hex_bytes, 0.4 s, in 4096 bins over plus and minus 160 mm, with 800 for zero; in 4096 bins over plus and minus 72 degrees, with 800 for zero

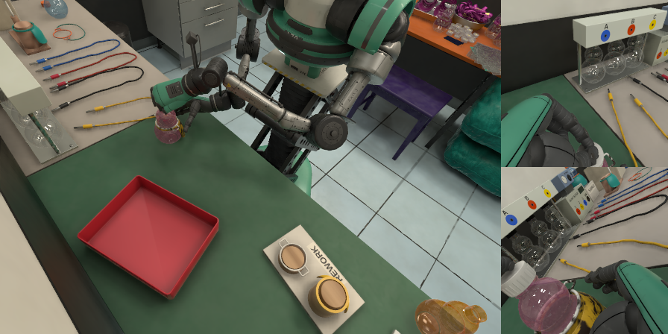R -189 648 663, -61 35 -71, -75 3 66, 96, tips 15 -12 123, 21 106 124, 4 106 125, -13 107 122, -28 104 102. L -205 542 634, -32 81 50, 86 3 50, 0, tips 19 -42 123, 18 -53 124, 6 -44 66, -10 -41 58, -21 -40 53. Base. Camera 711, 8 80 60, 99 -10 0

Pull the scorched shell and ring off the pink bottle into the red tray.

857808900800800800000800800800800800800800800800800800800800800800800800800800800800FFF80081F8057F67DE8088018027FC80380480D7F47F1804800800800
